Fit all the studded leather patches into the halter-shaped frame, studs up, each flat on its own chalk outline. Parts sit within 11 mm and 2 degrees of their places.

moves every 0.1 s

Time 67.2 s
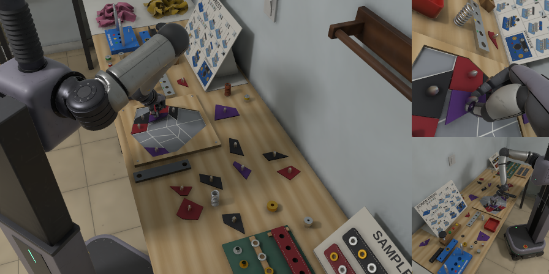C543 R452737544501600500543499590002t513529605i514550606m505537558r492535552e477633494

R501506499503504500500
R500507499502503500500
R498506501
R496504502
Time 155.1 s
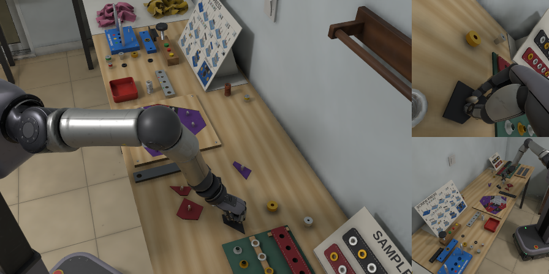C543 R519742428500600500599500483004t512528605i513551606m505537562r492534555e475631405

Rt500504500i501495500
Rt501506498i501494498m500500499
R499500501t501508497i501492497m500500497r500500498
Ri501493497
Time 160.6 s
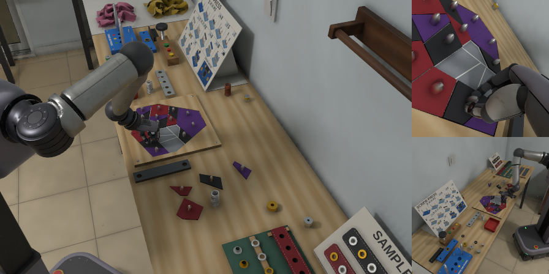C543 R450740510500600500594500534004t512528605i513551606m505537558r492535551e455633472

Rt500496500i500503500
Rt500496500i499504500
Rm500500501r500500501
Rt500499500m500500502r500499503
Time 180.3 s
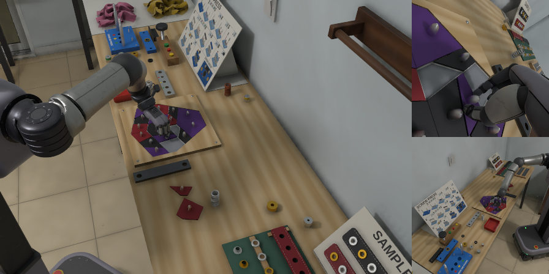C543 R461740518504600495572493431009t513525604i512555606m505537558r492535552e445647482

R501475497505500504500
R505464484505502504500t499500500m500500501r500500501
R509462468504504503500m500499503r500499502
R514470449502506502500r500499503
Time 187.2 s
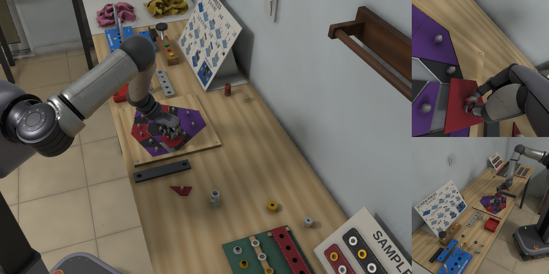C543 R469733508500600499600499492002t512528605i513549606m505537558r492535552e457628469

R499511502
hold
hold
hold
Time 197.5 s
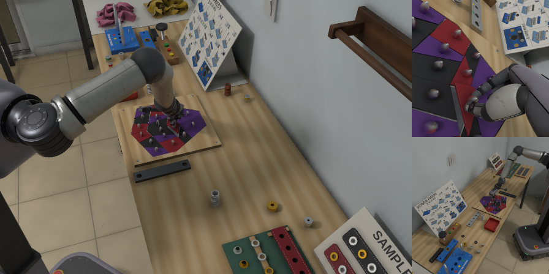C543 R470736529500600500527500596002t512529605i513550606m506537558r492535552e463632463

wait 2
R500502499500501502500
R500505498500502504500
R500506498501502505500
R500505499
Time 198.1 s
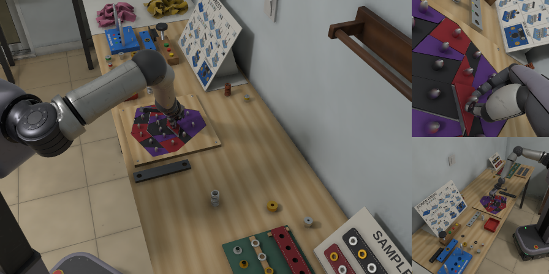C543 R470738529497600500528501596002t512529605i513550606m506537558r492535552e464633462

R499504500
R499503500500500500500
R499504500
R499504500t500503499i500497499
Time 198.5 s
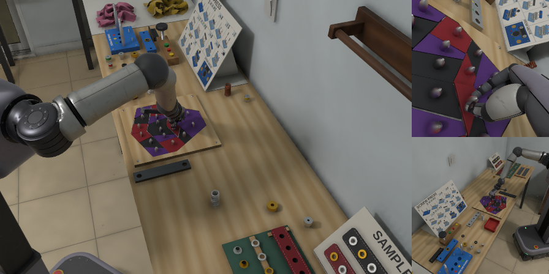C543 R470739529496600500529501596002t512529605i513550606m506537558r492535552e465635462

R499503500t500501500i500499500
Rt500499500i500501500
Rt500498500i500502500
Rt500497500i499504500
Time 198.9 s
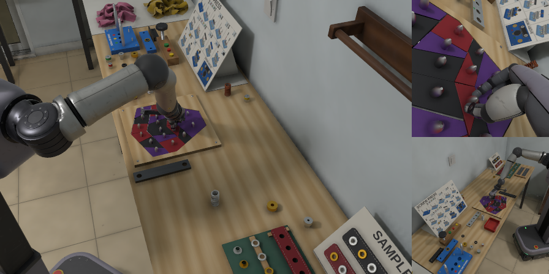C543 R470740529496600500528501596004t512528605i513551606m506537558r492535552e465636462

Rt500496500i499504500
Rm500500501r500500501
Ri500501500m500500502r500499502
Rr500499503
Rm500500502
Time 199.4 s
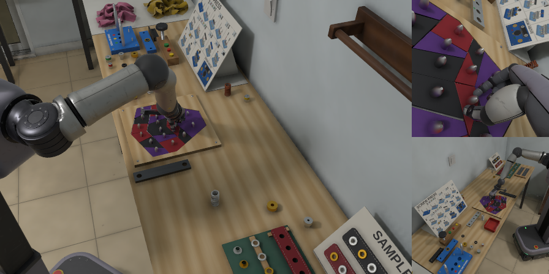C543 R470740529496600500528501596009t512524605i513555606m506537560r492534554e465636462

hold
Rm500500502r500500501
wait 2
R499486500500500498500
R499471499500497496500t500497500i500503500
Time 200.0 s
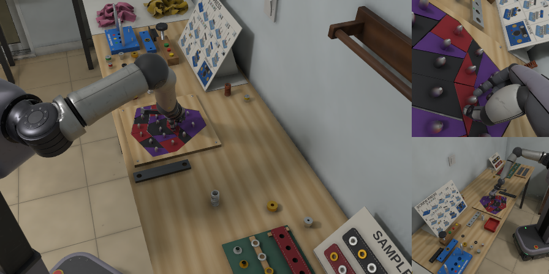C543 R470739529497600500528501596010t512524605i513555606m506537562r492534555e465636462

R505451496500486496500t500489500i500511500
R513438490500473497500t501483500i500517500
R529433481500462498500
R543438472500457499500e520482448
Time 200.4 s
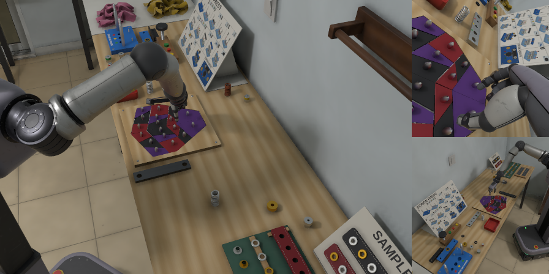C543 R475721526500600500501500600033t513508605i513571606m506537562r492534555e466624455

R553451466500457500500
R555464464500460500500
R548478468500467500500
R538488474499475500500
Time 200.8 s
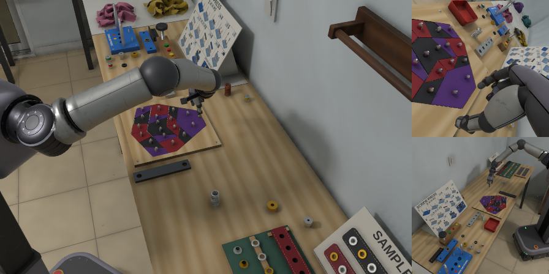C543 R492710516500600501461499592036t513506605i513572606m506537562r492534555e472625442

R523494483499484500500
R511497491
hold
hold
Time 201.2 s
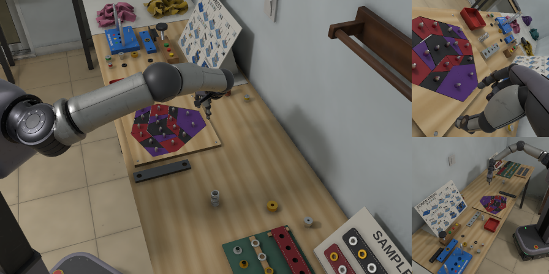C543 R497709513500600500451500587036t513506605i513572606m506537562r492534555e473629441

hold
hold
hold
hold
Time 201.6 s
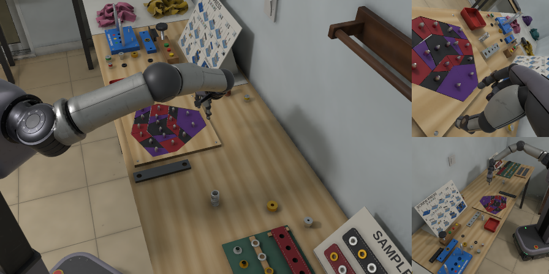C543 R497709513500600500451500587036t513506605i513572606m506537562r492534555e474629441

hold
hold
hold
hold
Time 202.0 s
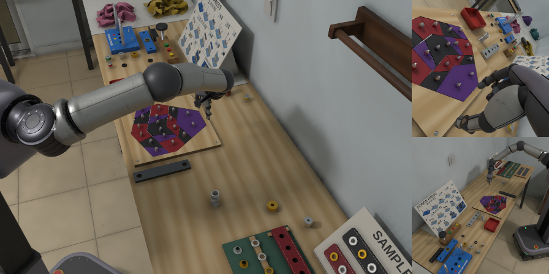C543 R497709513500600500451500587036t513506605i513572606m506537562r492534555e473629441

done
